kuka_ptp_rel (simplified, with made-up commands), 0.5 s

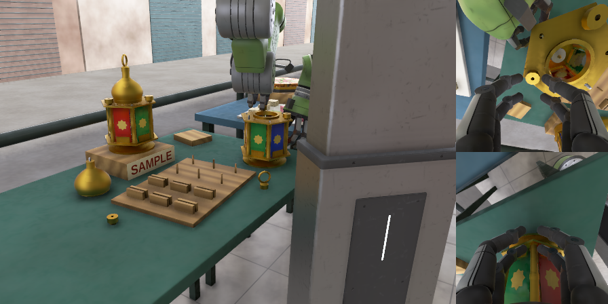R joints -15 -19 46 64 164 114 -43, 393 -18 42, -13 35 -93, -93 -36 0, 17, tips 19 -17 147, 18 17 147, -18 17 147, -18 -17 147. L joints -25 -10 38 91 98 164 99, 429 72 168, 6 11 -99, -89 46 0, 30, tips 19 23 147, 18 -23 147, -18 -23 146, -18 23 146. Torso joints 812. Base. Camera -697 400 422, 92 -19 -34, -20 -98 0

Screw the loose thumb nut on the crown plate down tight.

L: PTP_REL {A1 0.36, A2 -5.01, A3 12.07, A4 -11.13, A5 1.75, A6 -0.39, A7 35.27}
L: GRIP(29.5)
